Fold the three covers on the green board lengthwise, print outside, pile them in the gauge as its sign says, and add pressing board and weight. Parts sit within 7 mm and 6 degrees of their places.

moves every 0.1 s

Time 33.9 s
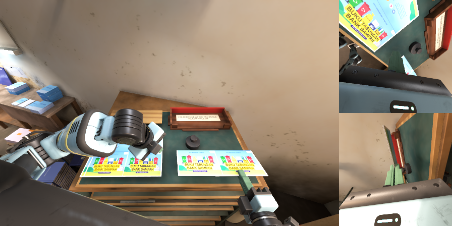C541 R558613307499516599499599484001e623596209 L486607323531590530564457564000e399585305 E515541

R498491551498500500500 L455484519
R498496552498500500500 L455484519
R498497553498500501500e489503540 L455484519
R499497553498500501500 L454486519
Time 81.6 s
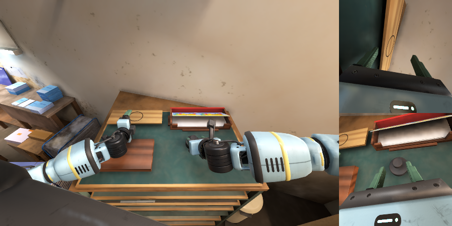C541 R525619343487564576599501516056e599553280 L446621378499528596499404528091e383597281 E515541

hold
hold
R501507506500500499500 L499501506500499499500
R503514511 L499503511
R501517514 L500504515
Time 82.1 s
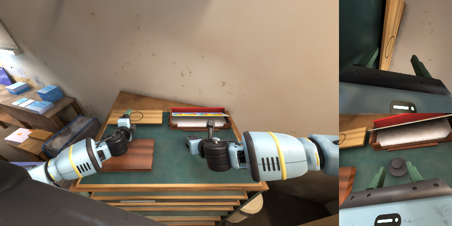C541 R525622345488564576599501516056e598554281 L445622381499528596498404528091e384598282 E515541

R500514515 L500504516
R498511514 L500504515
R498509510 L500503512
R499505506 L500502506
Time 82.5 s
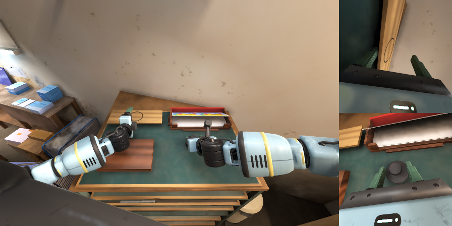C541 R525627351488564576599500516056e595558282 L445623387499528596498404528091e387599284 E515541

hold
L500500500
R500500499499500500460 L500500500501500500460
R500500500499500500460 L500500500501500500460
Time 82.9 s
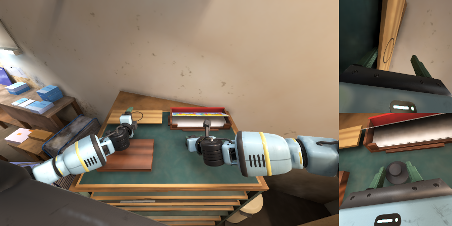C541 R525628351488564576599501516051e595558282 L445623387499527596498404527084e387599284 E515541

R500500500500500500460 L500500500500500500460
R500500500501500500463 L500499500500500500460
L500499500500500500460
L500500500500500500460
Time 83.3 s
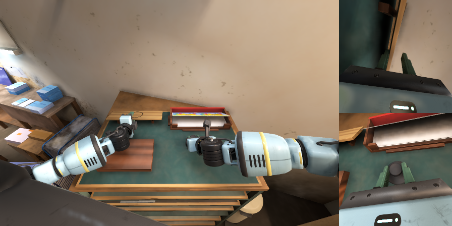C541 R525628351487564576599501516033e595558282 L445624387499527596498404527027e387599284 E515541

hold
hold
R501498500 L500497499
R502488498 L500487496
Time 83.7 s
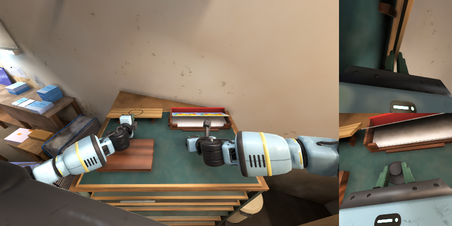C541 R525628351487564576599501516033e595558282 L445623387499528596498404528009e387599284 E515541

R503476495e506479499 L500476494e491489503
R502470496501500500500e506476499 L500474493
R502475495 L499481493
R501486497 L500491496
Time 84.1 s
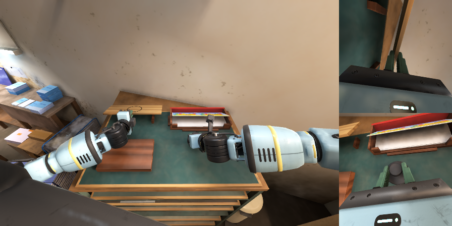C541 R526619349488565575599500516033e597550281 L445615384499528596498404528009e384595285 E515541

hold
hold
hold
hold
hold
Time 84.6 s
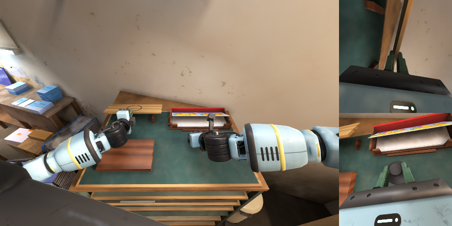C541 R526618349488565575599500516033e598550281 L445613384499528596498404528009e384595285 E515541

R514495500 L515497496501500500500
R529492502 L532494494
R543490503501500500500 L546491491502500500500
R548490503 L551491490
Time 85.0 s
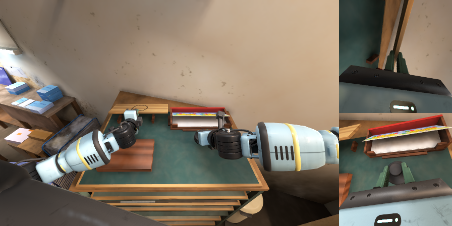C541 R536616350487564575599501516033e605547276 L457611382499527596498404527009e392599288 E515541

R550489503 L553490491502499500500e542515515
R548488504 L553491492
R548489503 L553492493502500500500
R549489504501500500500 L553493494
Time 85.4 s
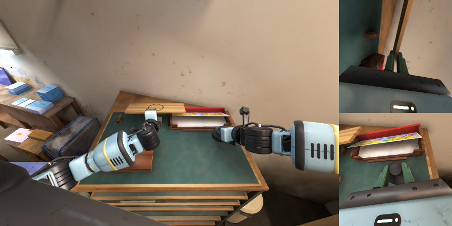C541 R557612352487564575599501516033e617542266 L480608379497525597499403525009e411605294 E515541

R547489503 L554494495
R542489503 L554496497
R532491502 L554497499e550497509
R521493501 L553496500e549493508
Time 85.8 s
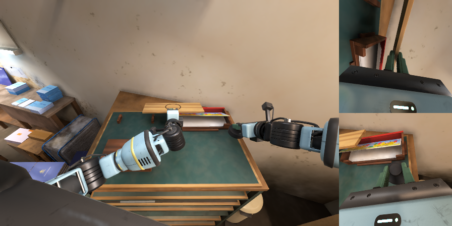C541 R575609354487564576599501516033e623538258 L503606378497524597499403524009e432606298 E515541

R510496500 L554497499e550491505
L553497499
L551497499
L548497499
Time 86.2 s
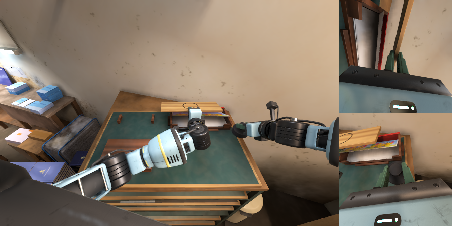C541 R578608354487564576599500516033e624537256 L526605378497525597499403524009e454602299 E515541

L537498499501501500500
L525498499
L512499500
hold
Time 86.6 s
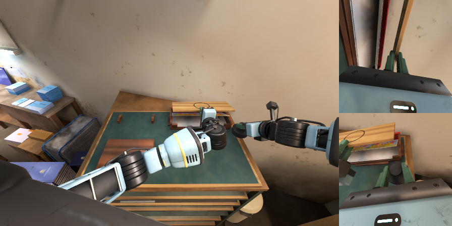C541 R578608354487564576599500516033e624537257 L538604378498524597499403524009e466597298 E515541

hold
hold
L499499499
L499499499500499500500
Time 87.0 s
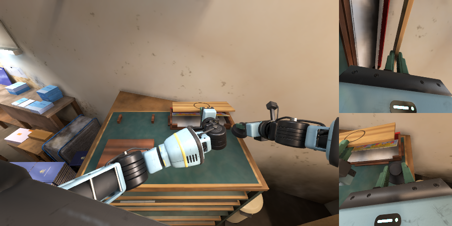C541 R578608354487564576599500516033e624537257 L538604378498524597499403524009e466597298 E515541

L499498501495500500500
L500497504489500499500
L500496506485500499500
L500497507483500499500
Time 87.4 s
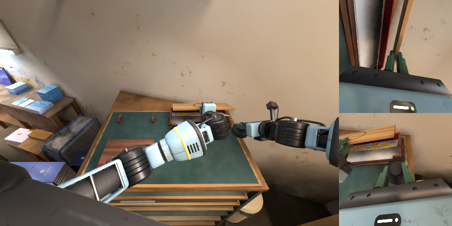C541 R578608354487564576599500516033e624537257 L538604380498541591498409541009e468595299 E515541

L499498508483500499500
L499498509483500500500
L499499510483500500500
L500502510485500499500
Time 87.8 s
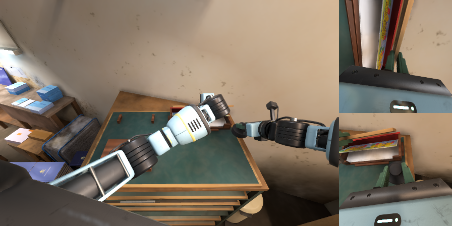C541 R578608354487564576599500516033e624537257 L538604384499564577498423564009e473587302 E515541

L500512508490500499500
L499521506495500500500
L499523503501500500500
L500520499507500500500
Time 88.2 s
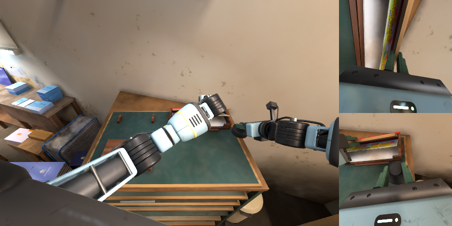C541 R578608354487564576599500516033e624537256 L538612387499567574498426567009e475584302 E515541

L499517495513500500500
L500514492517500500500
L500514492519500501500
L500514492519500501500
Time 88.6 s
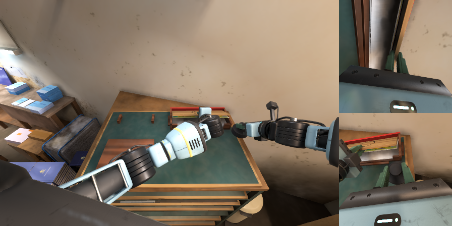C541 R578608354487564576599500516033e624537257 L538619384498547588498412547009e472593298 E515541

L500514493518500500500
L500513494517500500500
L499510496514500500500
L500507497509500500500
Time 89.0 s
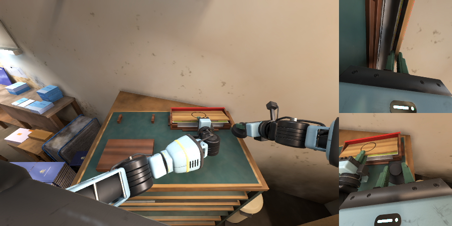C541 R578608354487564576599500516033e624537257 L538624382498526596498404526009e470599294 E515541

L500503499
hold
L499499499501500500500
hold
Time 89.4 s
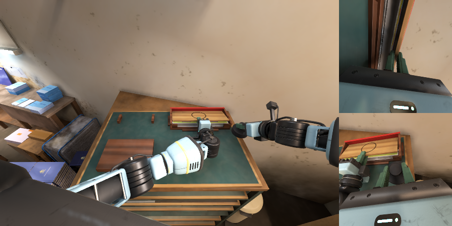C541 R578608354487564576599500516033e624537257 L538625382498525597498403525009e471599293 E515541

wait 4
L500498499
hold
hold
hold
L499499499500500500513
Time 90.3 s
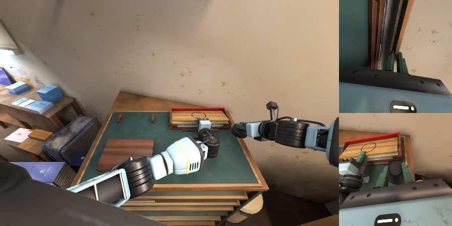C541 R578608354487564576599500516033e624537257 L538625382498525597498403524009e471599293 E515541

hold
hold
L500500500
L500500500500500500516
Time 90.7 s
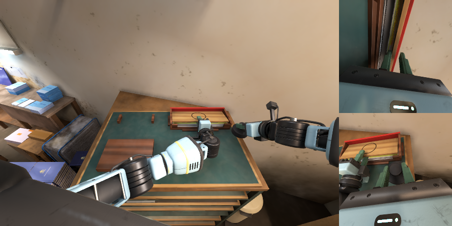C541 R578608354487564576599500516033e624537257 L538625382498525597498403525022e471599293 E515541

hold
hold
hold
L499499494
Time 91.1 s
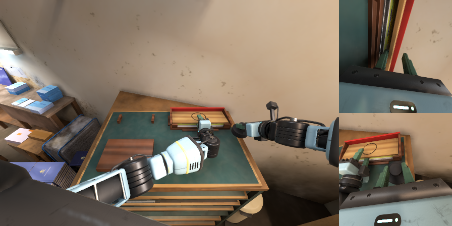C541 R578608354487564576599500516033e624537257 L538625382498525597498403525038e471599293 E515541

L499499484
L500499477e489511496
L500497475e489510496
L497493472500501500500
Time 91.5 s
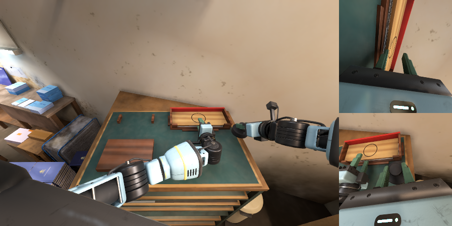C541 R578608354487564576599500516033e624537256 L538624374498525597498403525038e467603292 E515541

L491486467
R495496506 L479482469498502500500
R488495517 L466480477497503501500
R480493529 L456480484496504501500
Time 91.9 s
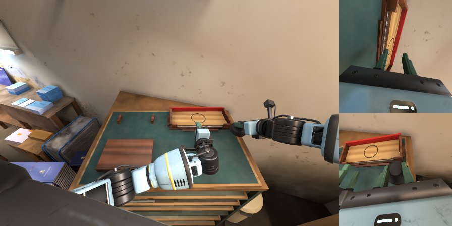C541 R575608358487564576599500516033e621537260 L529617362501527596500404527038e453610290 E515541

R475493537 L453480486496505500500
R472492541 L453480486496505500500
R470493540 L453480485496505501500e450500502
R468496537501500500500e457498532 L454479485496504501500e451496502
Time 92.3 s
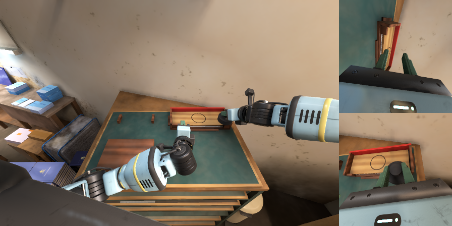C541 R564606374487564576599500516033e607535274 L510609355509534594503406533038e431613290 E515541

R464500533e457504529 L454479486496504500500
R461502530e460514525 L454480487496504500500
R459507526e461521521 L456482486496505501500
R463510521 L464484488496504501500
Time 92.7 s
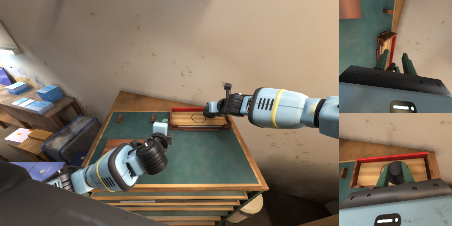C541 R548609388487564576599500517033e589541285 L491601349515539591506408539038e411610289 E515541

R470511516 L474487491497502500500
R481515510 L484493495499501500500
R492516504
R499512501 L499499499500500500500
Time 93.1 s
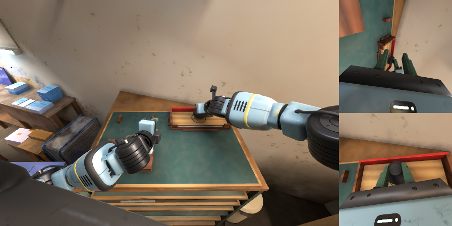C541 R538616393487564576599500517033e578548289 L483598346517542589507409541038e403607288 E515541

hold
hold
R500497499
hold
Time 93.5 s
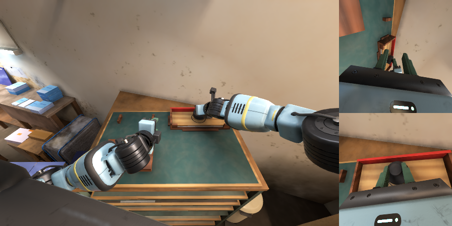C541 R538617393487564576599500516033e577550289 L483598346517542589507409541038e403607288 E515541

hold
hold
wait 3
R500496500
hold
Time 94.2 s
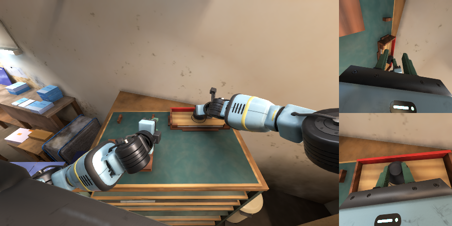C541 R538617393487564576599500516033e577550289 L483598346517542589507409541038e403607288 E515541

hold
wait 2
R500500500
R500502500500500501500
R500503500
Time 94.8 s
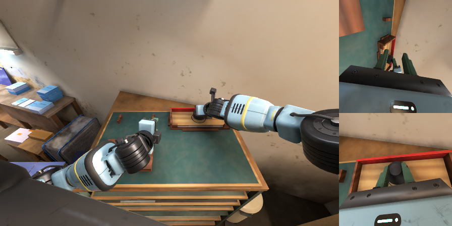C541 R538619394487564576599501516033e577550289 L483598346517542589507409541038e403607288 E515541

R500502501
R500503501
R500503501
R500503500
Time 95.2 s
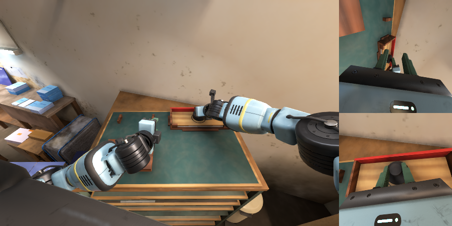C541 R538621394487564576599501516033e576552290 L483598346517542589507409541038e403607288 E515541

R500503500
R500504499
R500498499
hold
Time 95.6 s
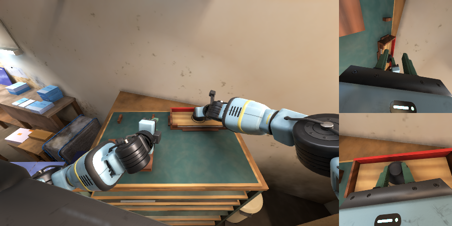C541 R538621395487564576599501516033e575553290 L483598346517542589507409541038e403607288 E515541

hold
hold
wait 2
R500498499
hold
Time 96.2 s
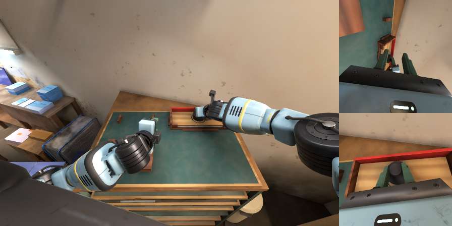C541 R538621394487564576599501517033e576553290 L483598346517542589507409541038e403607288 E515541

hold
hold
R500500500500500500523
hold
hold
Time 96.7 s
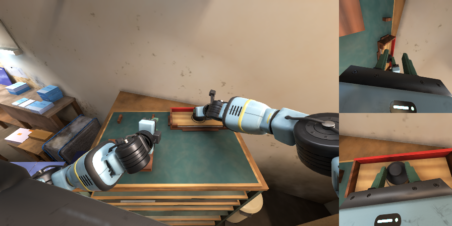C541 R538621395487564576599501517056e575553290 L483598346517542589507409541038e403607288 E515541

hold
R500500499
R501491493
R503481484500500501500
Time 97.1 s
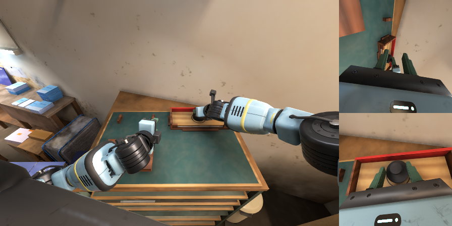C541 R539619392487564576599501517056e577552289 L483598346517542589507409541038e403607288 E515541

R506476478
R507476475
R513477472
R520479467
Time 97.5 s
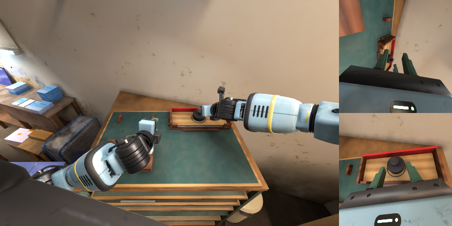C541 R543609381486564576599501516056e591542285 L483598346517542589507409541038e403607288 E515541

R527482464
R530483462
R531484462
R532484462
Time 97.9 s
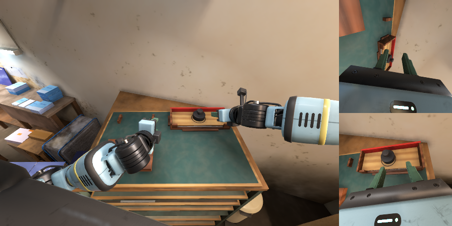C541 R556601365486563576599502517056e609535273 L483598346517542589507409541038e403607288 E515541

R531485463
R529486465
R523489472
R516492480
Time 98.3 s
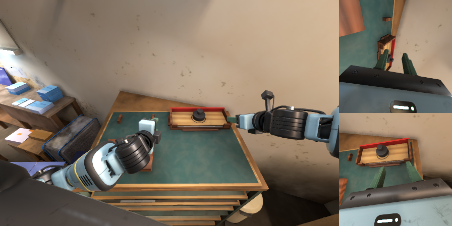C541 R567595351486563576599502517056e622531259 L483598346517542589507409541038e403607288 E515541

R509496490
R503499497499500499500
hold
hold
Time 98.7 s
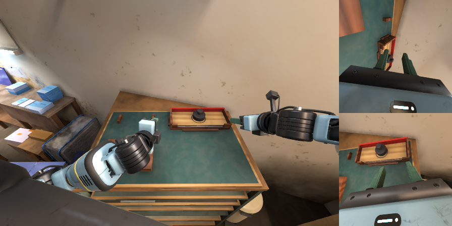C541 R568595350487564576599501517056e624530256 L483598346517542589507409541038e403607288 E515541

hold
hold
R501500500
R501501500
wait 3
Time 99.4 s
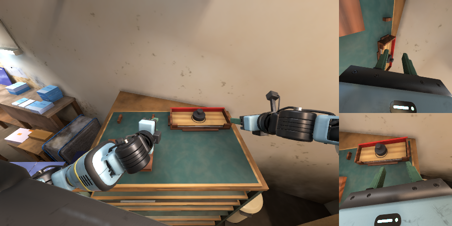C541 R568595349487564576599501517056e624530256 L483598346517542589507409541038e403607288 E515541

R490506512
R480512525
R471517534
R468518538
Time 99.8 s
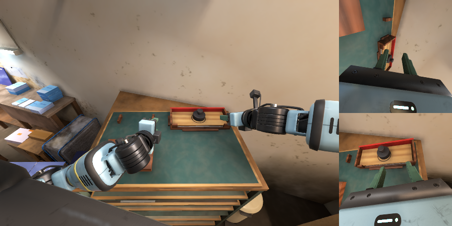C541 R559600360487564575599501517056e617533265 L483598346517542589507409541038e403607288 E515541

R467520539
R467519540
R468519539
R470518536
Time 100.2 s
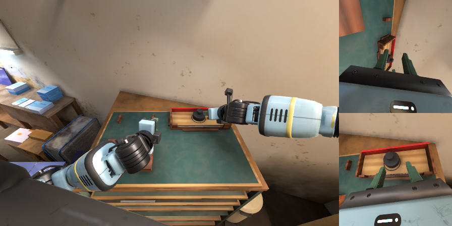C541 R545609377487564575599501517056e599540280 L483598346517542589507409541038e403607288 E515541

R477514527
R485509518
R493504509
R498501503
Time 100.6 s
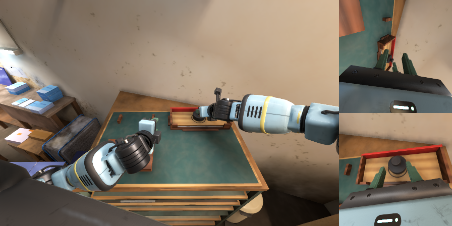C541 R540612384487564575599501517056e589544286 L483598346517542589507409541038e403607288 E515541

hold
hold
hold
R499507507
R498513515500500501500
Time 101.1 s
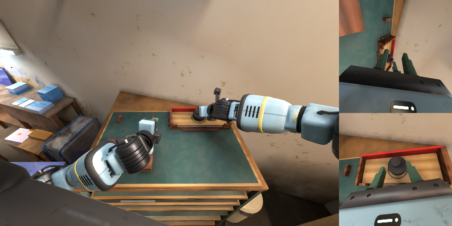C541 R539614386487564575599501517056e587545287 L483598346517542589507409541038e403607288 E515541

R497517518
R498515518
R498513516
R498510512e481508505
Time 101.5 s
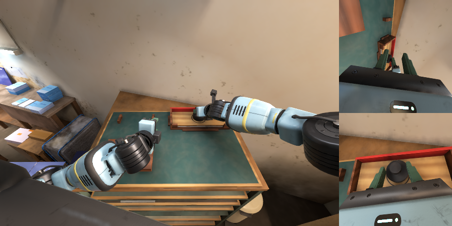C541 R538620393486564575599502517056e578551289 L483598346517542589507409541038e403607288 E515541

R498506507501499500500
hold
R501500500500500500500
hold
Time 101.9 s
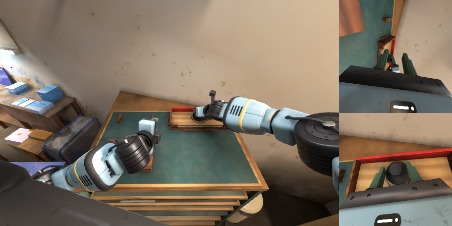C541 R538621394486564576598502517056e575553290 L483598346517542589507409541038e403607288 E515541

hold
R500500500500500500460
R500500500500500500460
R500500500500500500460
R500500500500500500460
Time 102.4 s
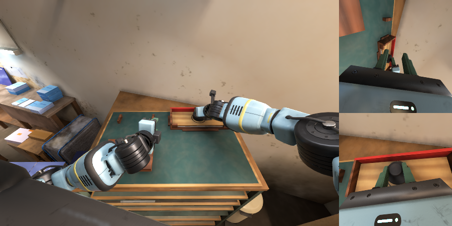C541 R538621394486564576598502517033e576552290 L483598346517542589507409541038e403607288 E515541

R500500500500500500490
R500500500500500500490
R500500500500500500490
R500497500
R500494500
R499494498
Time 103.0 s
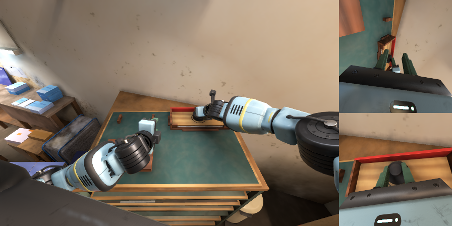C541 R538621394486564575598502517033e576552289 L483598346517542589507409541038e403607288 E515541

R499494496
R499497497
R500501498
R500502500
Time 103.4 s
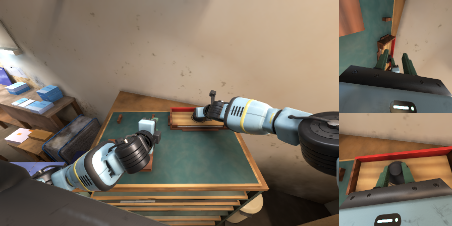C541 R538621393486564575598502517033e577552289 L483598346517542589507409541038e403607288 E515541

R500501500
hold
hold
R500501499500500500523
hold
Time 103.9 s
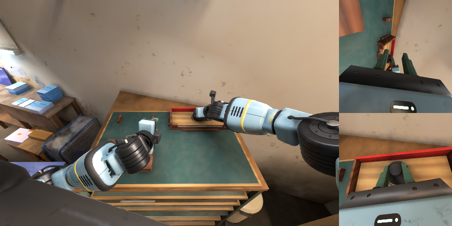C541 R538621393486564576598502517037e577552289 L483598346517542589507409541038e403607288 E515541

hold
R500501500
R501495495
R502485487
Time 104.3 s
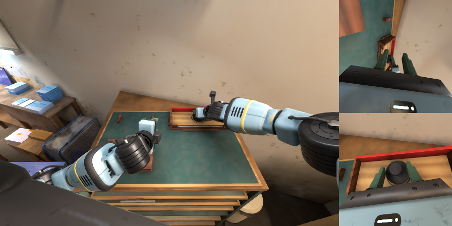C541 R538621392486564576598502517056e578551289 L483598346517542589507409541038e403607288 E515541

R505477480
R506476475
R511477472
R518479469
